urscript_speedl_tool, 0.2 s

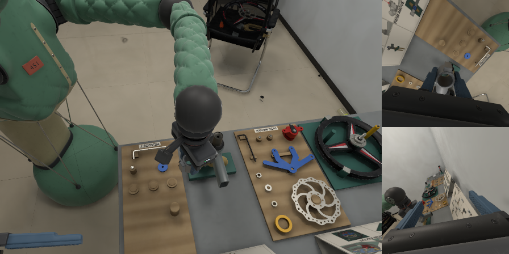R -121 324 -2, 97 23 11, 8 16 -98, 110. L 24 538 281, -3 100 0, -52 -1 85, 39. Base. Camera 772, 4 81 59, 100 -5 0

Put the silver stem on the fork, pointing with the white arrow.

speedl(in_tool([0.000, 0.000, 0.000, 0.00, 0.00, 0.00]), a=5) # right
rq_move(0) # right
speedl(in_tool([-0.144, 0.052, -0.044, 0.04, -0.04, -1.18]), a=5) # left
rq_move(254) # left
set_base([0.000, 0.000, 0.00])
